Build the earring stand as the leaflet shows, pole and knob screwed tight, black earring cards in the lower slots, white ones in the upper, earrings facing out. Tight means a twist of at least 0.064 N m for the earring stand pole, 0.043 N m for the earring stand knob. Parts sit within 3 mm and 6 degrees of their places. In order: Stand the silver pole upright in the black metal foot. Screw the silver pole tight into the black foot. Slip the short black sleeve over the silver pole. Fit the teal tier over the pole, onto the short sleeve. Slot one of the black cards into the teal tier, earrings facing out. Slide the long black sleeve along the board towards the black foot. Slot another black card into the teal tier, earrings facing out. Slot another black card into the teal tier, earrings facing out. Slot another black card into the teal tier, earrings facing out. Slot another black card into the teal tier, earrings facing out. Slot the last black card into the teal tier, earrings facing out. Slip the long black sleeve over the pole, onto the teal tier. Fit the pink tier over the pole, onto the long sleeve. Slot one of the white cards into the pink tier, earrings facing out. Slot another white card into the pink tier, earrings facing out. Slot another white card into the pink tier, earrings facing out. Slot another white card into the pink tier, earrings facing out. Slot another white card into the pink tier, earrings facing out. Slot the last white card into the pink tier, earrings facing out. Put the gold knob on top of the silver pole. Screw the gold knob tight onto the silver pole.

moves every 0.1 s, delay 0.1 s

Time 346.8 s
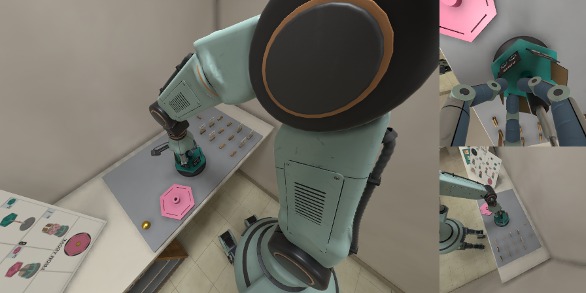C554 R466629329500600507504493600016t500484646i514508647m486508647e522516283

R484500504500545498500
R484501506501544498500
R484501507501544498500
R484500508502543498500
R486501508503539498500
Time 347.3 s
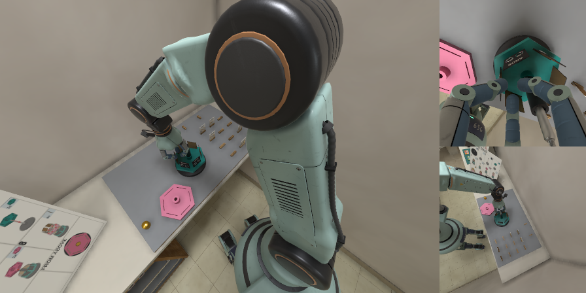C554 R457629332510599505576489564016t500484646i514508647m486508647e512522288

R488504507503532498500
R492507505502522499500
R495509503502512500500
R499506501501505500500
hold
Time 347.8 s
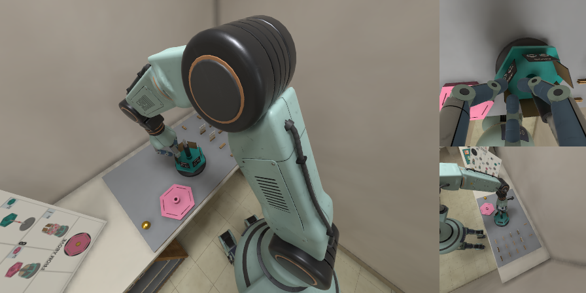C554 R454632335514599504594486532016t500484646i514508647m486508647e507526291

R500500500
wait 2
R500504501
R499508502
R499510501
R500509500
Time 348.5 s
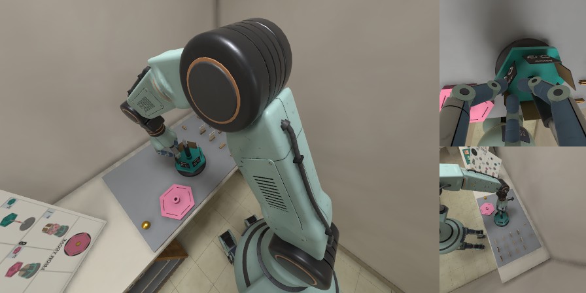C554 R453635335514599504594486532016t500484646i514508647m486508647e506527292

R503507500
R505504500
R505501501
R505500502
R504500502
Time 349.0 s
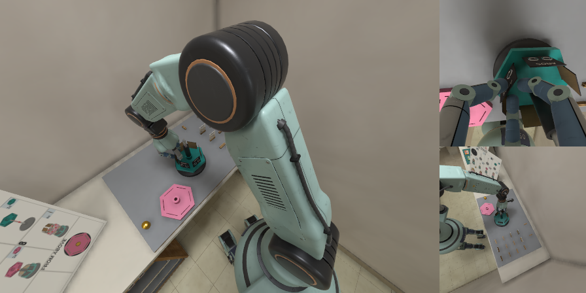C554 R455637335514599504594486532016t500484646i514508647m486508647e506527292

R503500501
hold
hold
R497500500
R494500499
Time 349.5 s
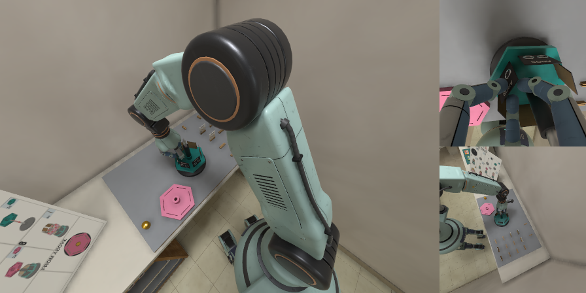C554 R456637336514599504594486532016t500484646i514508647m486508647e507527292

R494500498
R496500497
R497500498
R498500500
R498500501
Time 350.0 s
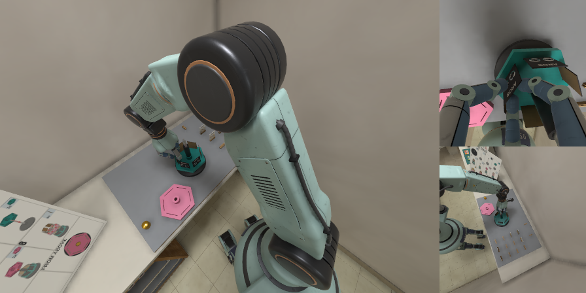C554 R454637335514599504594486532016t500484646i514508647m486508647e505527292

hold
R501498500
R503495500
R502489500
R501486500
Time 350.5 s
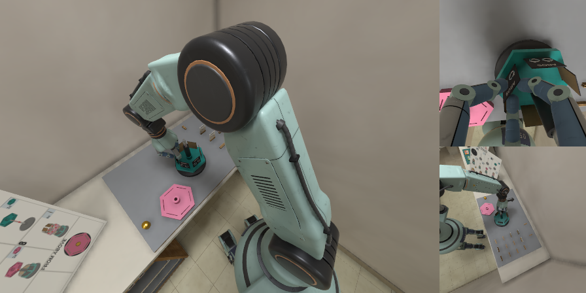C554 R454636335514599504594486532016t500484646i514508647m486508647e507526292

R501490500
hold
hold
hold
R500498504499508501500
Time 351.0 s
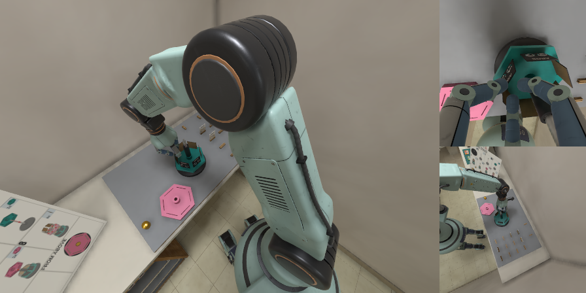C554 R454632335514599504594486532016t500484646i514508647m486508647e508526291

R501495508498516502500
R502495513496526503500
R502496517495536504500
R502497520494540503500
R502499520493541501500
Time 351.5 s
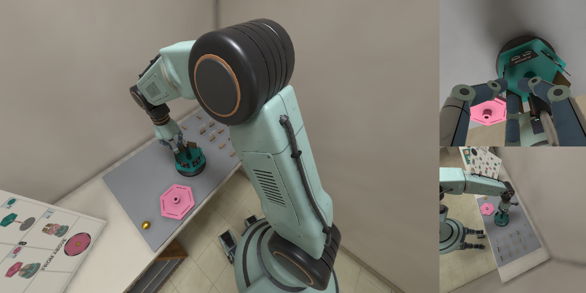C554 R455630342507599491598491480016t500484646i514508647m486508647e508528297

R503501518493537500500
R503502514493530499500
R502505509495520499500
R501507506498511500500
R500505502499504500500
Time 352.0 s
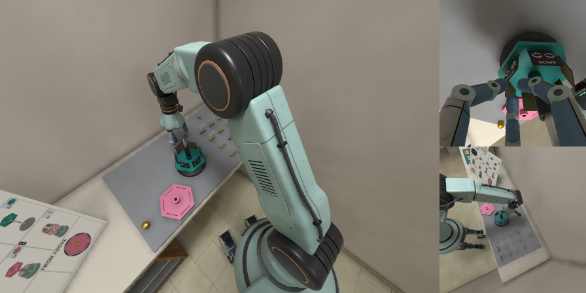C554 R455632349501598479577486437016t500484646i514508647m486508647e508533304

hold
hold
hold
R501504500
R501509500
R500511500
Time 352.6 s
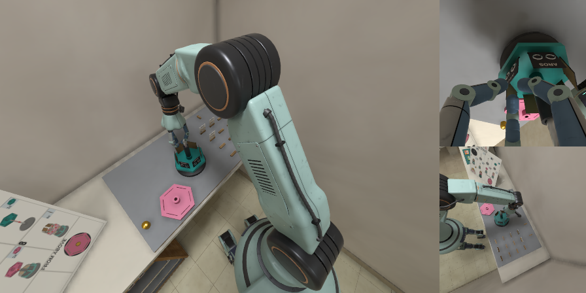C554 R456633349501598478576485437016t500484646i514508647m486508647e508534305

R500510499
R503507497
R505503495
R505501496
R505500497
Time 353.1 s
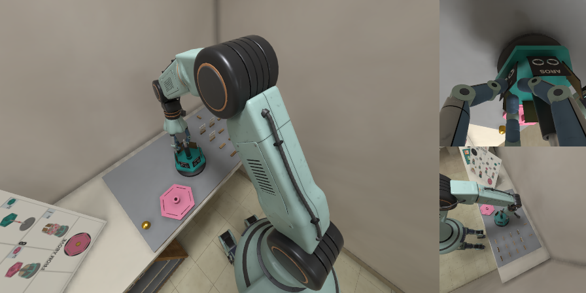C554 R457637347501598478576486437016t500484646i514508647m486508647e508533305

R504500498
R502500497
hold
hold
R498500502
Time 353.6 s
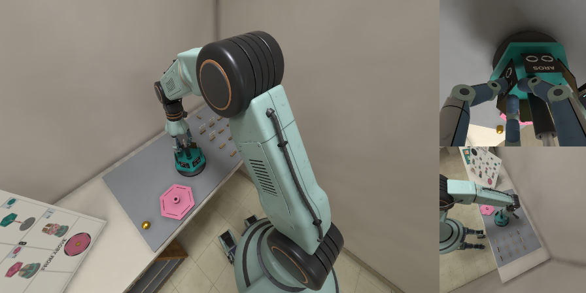C554 R458637346501598478576486437016t500484646i514508647m486508647e509533304

R496500504
R496500504
R496500503
R497500503
R498500502
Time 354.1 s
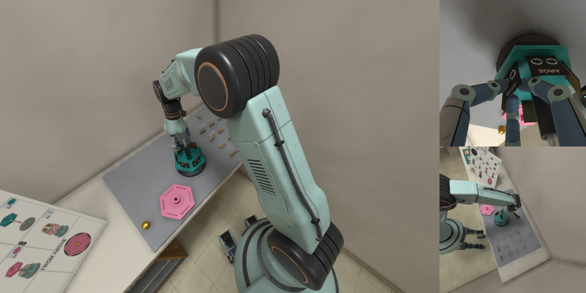C554 R456637348501598478576486437016t500484646i514508647m486508647e507534305

hold
hold
R501498500
R502495499
R502489499
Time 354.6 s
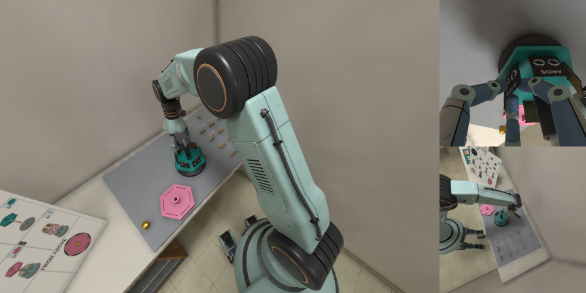C554 R456637348501598478576485437016t500484646i514508647m486508647e508534305

R502486499
R501490500
hold
hold
hold
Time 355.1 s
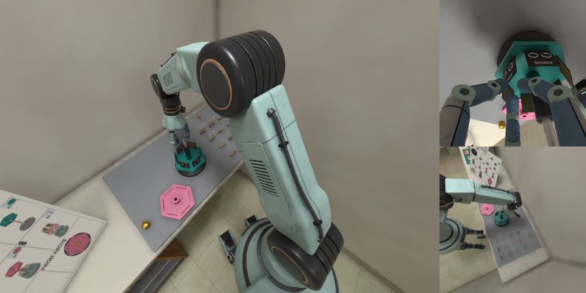C554 R457632348501598478576486437016t500484646i514508647m486508647e509532304

R497497495501493501500t500494500i505503500m495503500
R494493488502484503500t500484500i514508500m486508500
R490494479503473506500
R488496471503463507500
R491497466504458507500
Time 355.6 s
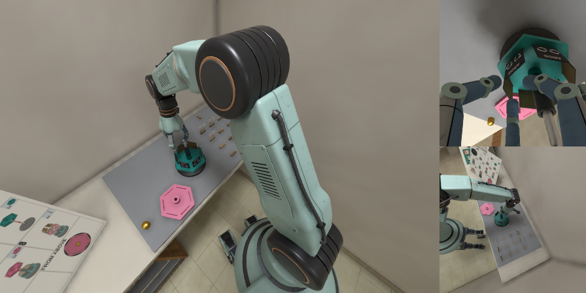C554 R454630341501598482593493463043t500470647i525514647m475514647e509528298

R496498463504457507500
R505498458504457506500
R511500454504456505500
R511505452504455505500
R509512451504456504500
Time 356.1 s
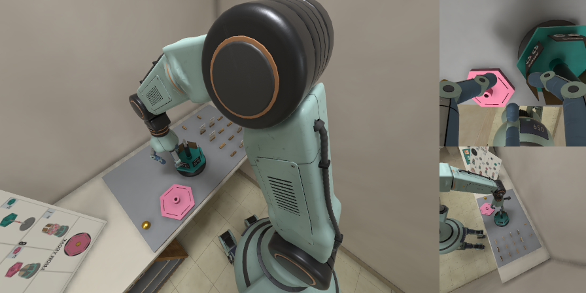C554 R455630319501600491590504544048t500468646i528516647m472516647e516519284

R506518453504457503500
R503523456504457502500
R501526463503462501500
R500527471503469500500
R500523482502480500500
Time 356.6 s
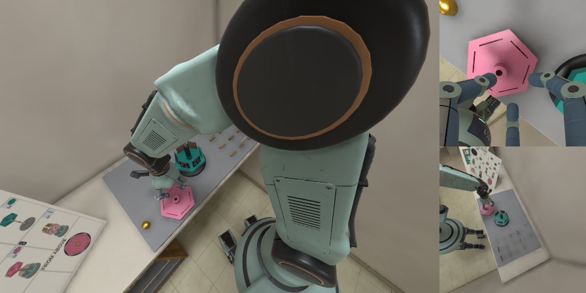C554 R458642296501600499533501595048t500468646i528516647m472516647e514517278

R500517492500491501500
R500509498
hold
hold
R501505500t500505500i495498500m504498500
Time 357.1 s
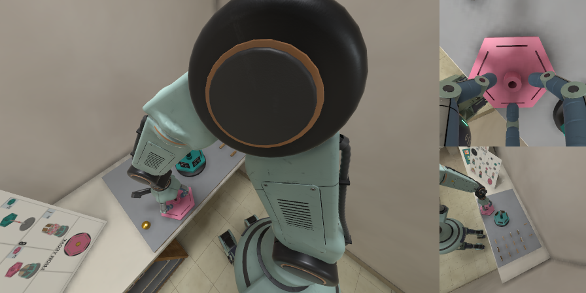C554 R458648292500600500520500598048t500468646i528516647m472516647e512519278

R501510500
R501511500i495498500m504498500
R500510500t500505500i495497500m504497500
R500509500t500505500i495497500m504497500
R500507500i495497500m504497500
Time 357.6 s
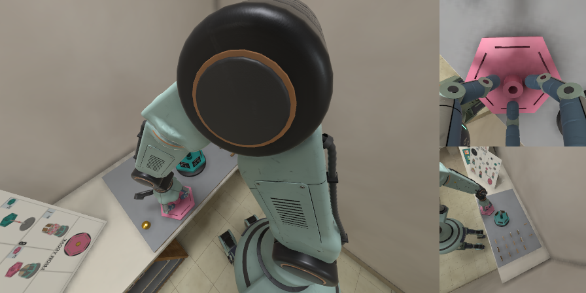C554 R458653292500600500520500598036t500474646i522513647m477513647e508521280

R500504500t500505500i495497500m505498500
Rt500505500i495497500m505498500
Ri495497500m505498500
Rt500505500i500500499m505497500
Rt500502499i495497497m504498498
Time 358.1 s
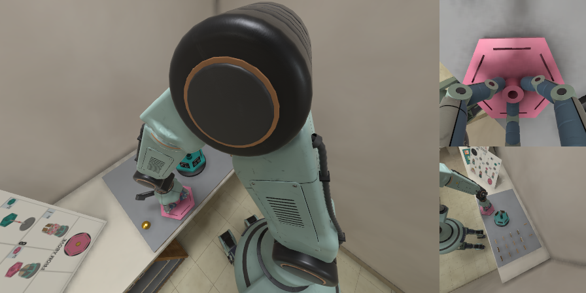C554 R458654292500600500520500598024t500481647i518511647m483510648e508521280

Rt500507497i489493494m510494495
Rt500509495i485491493m512493493
R500499500i486492494m511493494
R500494500i487493494
R500486501500499500500i488493494m511494494
R501475504500495500500
R502464508500488500500
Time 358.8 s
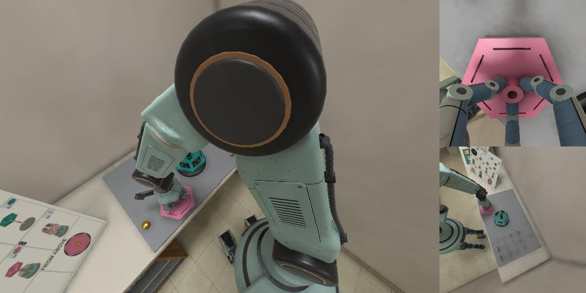C554 R458650293500600500518500598022t500481646i516509647m483509646e512519278

R503455517500476499500t500510496i486492493m513493493
R505449525500466499500t500511495i485491492m515492492
R506445529500459500500t500512494i483490490m516491491
R506446530500456500500
R506448532500454499500i483490491
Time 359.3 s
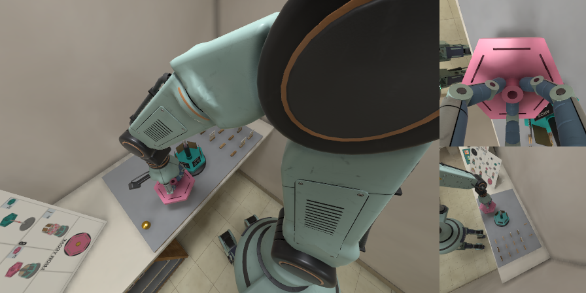C554 R460623304500600499462500593021t500482646i516509647m483509646e528512275

R506453532500454499500
R506461535501453500500
R507470538501453500500
R507480540501453499500
R506488540500455499500
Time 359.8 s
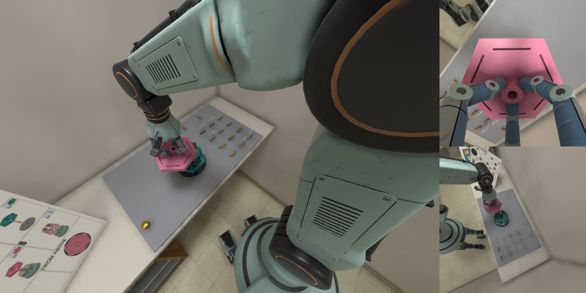C554 R464602323500600499404500530021t500482646i516509647m483509646e530512276

R505495537500459500500
R505501531501466500500
R503506518501479500500
R501509507501491500500
R500507502
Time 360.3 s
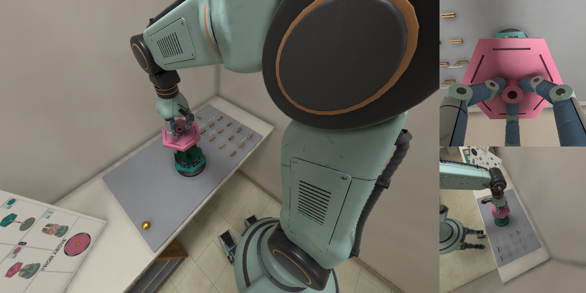C554 R466602339500600499404500471021t500482646i516509647m483509646e526515282

R500504501
hold
hold
hold
R501504499499499500500
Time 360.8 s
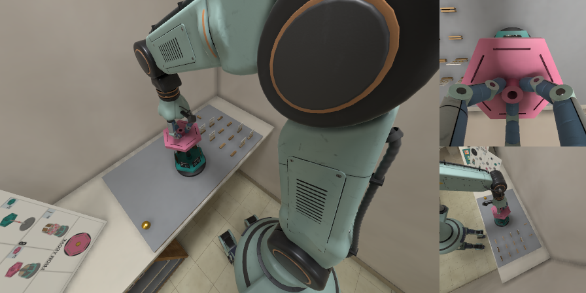C554 R466604339500600500405500470021t500482646i516509647m483509646e526515282

R501509499498499500500
R500511499
R500512500
R500512500
R500510500
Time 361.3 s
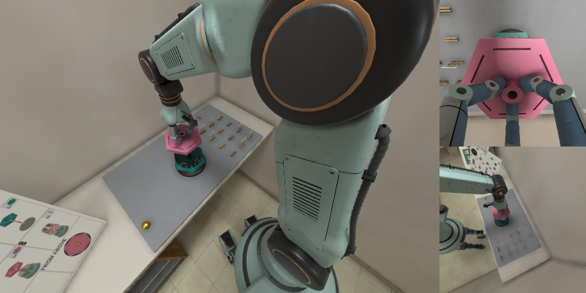C554 R466610339500600498405500469021t500482646i516509647m483509646e525516284

R500506500
hold
hold
hold
R500506500
R500513500
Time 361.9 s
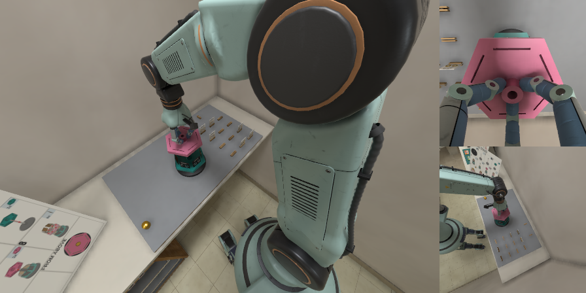C554 R466611339500600498405500469021t500482646i516509647m483509646e524516285

R500514500i484490491m516492491
R500511500
R500509500
R500506500
R500503500
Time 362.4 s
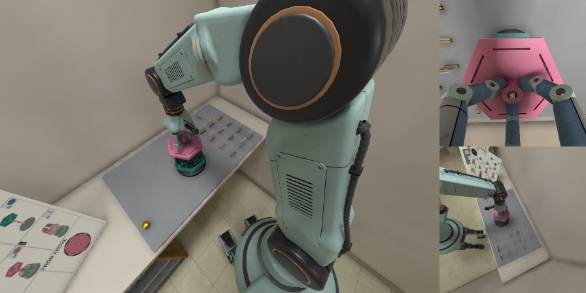C554 R466618339500600498405500469021t500482646i516509647m484509646e522517286

hold
hold
Rt500509496i488492494m512494494
R500499500t500503499i496497498m504498498
Rt500499500i501501500m499501500
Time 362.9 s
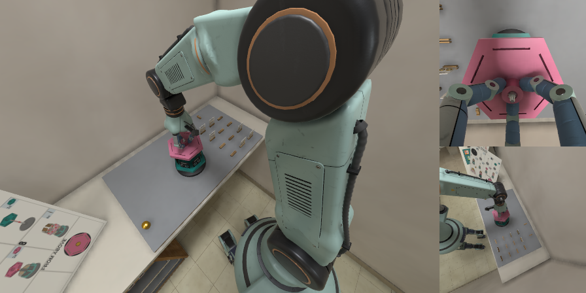C554 R466619339500600498405500469021t500481646i516509647m483509646e522517286

R500498500t500497500i503502500m497502500
R500492500t500495500i504502500m496502500
R501484500t500494500i506503499m495503500
R507481502500503500500t500496500i504503499m497502500
R514482506500507500500i502502500
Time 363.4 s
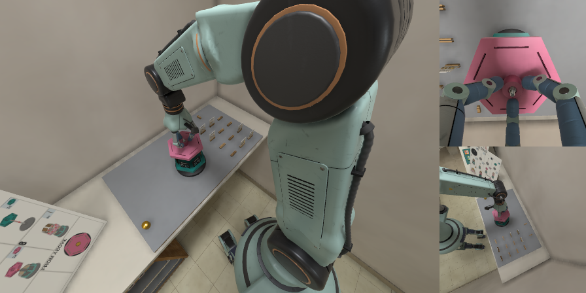C554 R467614339500600498405500470033t500475646i521512647m479512646e525516285

R524489516501514501500
R531498526501521501500
R530509536501527501500
R524517544502530501500
R522525545502530501500
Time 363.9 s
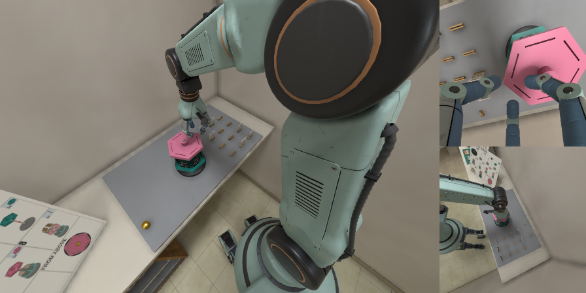C554 R480613353498600500400498506036t500474646i522513647m478513646e527517289

R521532541502528502500
R519537536502527502500
R516541532501526502500
R512541525501523502500
R508537518501518502500
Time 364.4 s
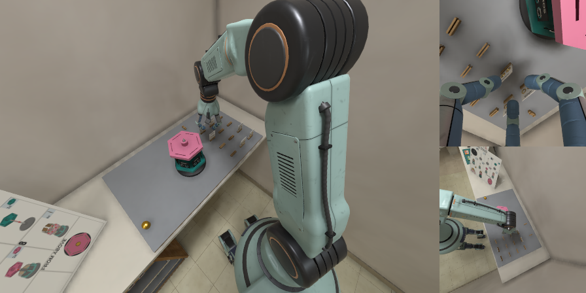C554 R490632373495600503417494555036t500474646i522513647m478513646e525526304

R504527510501510501500
R501517504501504501500
R500508501501501500500
hold
hold
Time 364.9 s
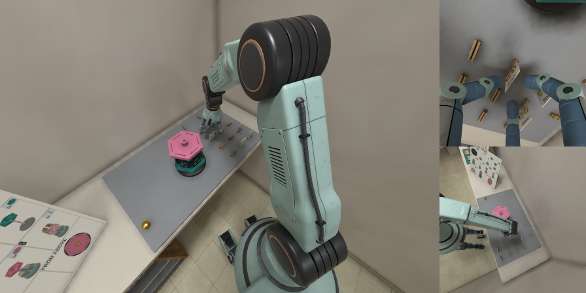C554 R492642377494600505425493566036t500474646i522513647m478513646e524529309

R500500499
R500501499t500504501i495497500m504498501
R499507500
R498513501t500504500m504498500
R498513501t500506500i495497500m505497500
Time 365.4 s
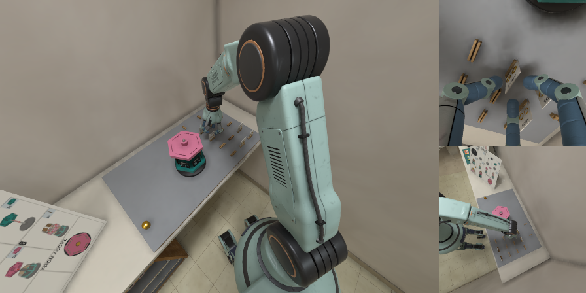C554 R492644377494600505425493566029t500478647i519511647m481512647e523530310

R499510500t500506500i495497500m505497500
R500506499i495497500m505497500
R500502500t500506500i495497500m505497500
Rt500506500i495497500m505497500
Rt500506500i495497500m505497500
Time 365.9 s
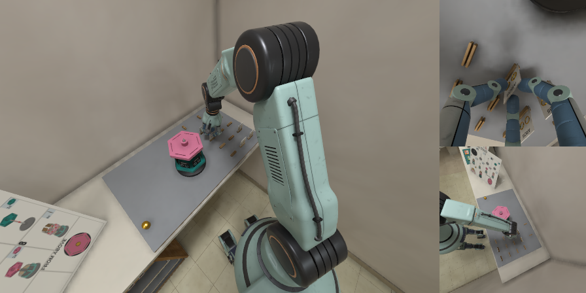C554 R491648377494600505425493566014t500486647i512508647m487508647e522532311

Rt500506499i495497499m505497499
Rt500506499i495497499m506496499
Rt500501500i497498500
Ri500499500m505497500
Rt500504498i496497497m504497497
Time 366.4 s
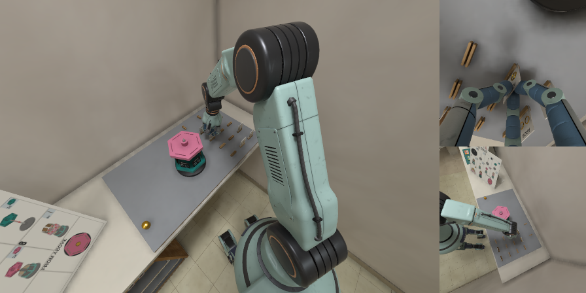C554 R491648377494600505425492566003t500490647i508505647m493505647e522532311

Rt500508496i492495495m507495495
Rt500509495i491495494m507495494
R500499500i492495495
R500494500t500508496
R499487499500501500500
